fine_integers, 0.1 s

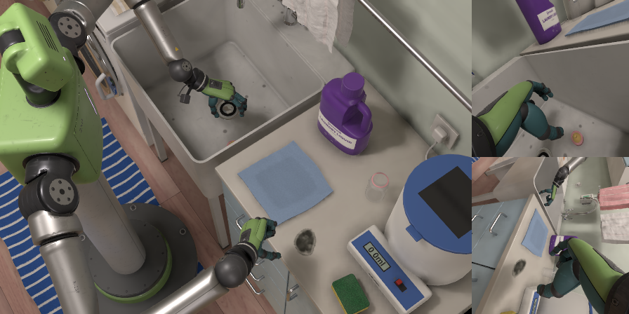R 548 -283 1019, 66 9 -74, -14 99 0, 47, tips 15 4 124, 15 89 126, 7 43 74, -10 40 66, -21 39 60. L 458 235 786, 18 -23 -96, -98 8 -20, 68, tips 15 -5 125, 24 -88 125, 7 -88 125, -10 -41 65, -22 -39 59. Camera 491 -801 2510, -1 45 -89, 100 -7 -5
54766,-28268,101909,-1741,24014,629,4694,1495,407,12437,1514,8888,12555,666,4315,7382,-970,4025,6599,-2104,3945,5982,45775,23479,78595,20671,-22944,4530,6785,1483,-508,12468,2409,-8785,12548,651,-8801,12487,-1005,-4084,6503,-2159,-3937,5943

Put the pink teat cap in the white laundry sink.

54776,-28261,101904,-1741,24016,615,4725,1500,375,12434,1519,8937,12551,666,4307,7382,-971,4020,6558,-2075,3949,5986,45856,23497,84052,21000,-23707,6195,6803,1470,-521,12470,2406,-8804,12547,646,-8872,12483,-1005,-3984,6603,-2140,-3960,5918
